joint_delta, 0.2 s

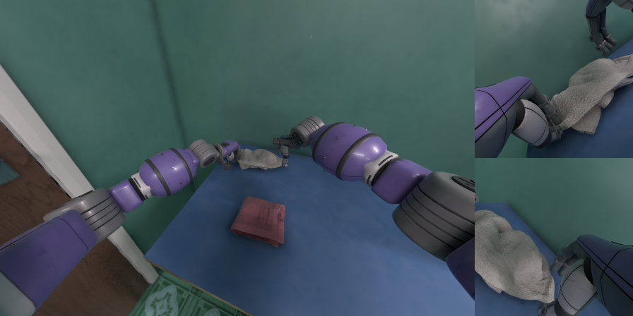R joints 114 11 -81 50 54 -50 34, 759 -26 825, 12 2 -99, 97 22 13, 53, tips 15 14 124, 21 81 125, 4 82 125, -13 81 122. L joints 87 35 -54 76 34 -34 27, 742 167 796, 42 -12 -90, -87 24 -44, 0, tips 16 -42 123, 21 -57 125, 5 -56 124, -12 -52 122. Torso joints 304. Base. Head 14 36. Camera 203 22 1201, 79 20 -58, 25 -97 0

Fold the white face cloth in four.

R491496521464573530362493t500504500i500496500m500496500r500497500 Lt500492497i500508497m500501500r500500500 B500500500 E501500
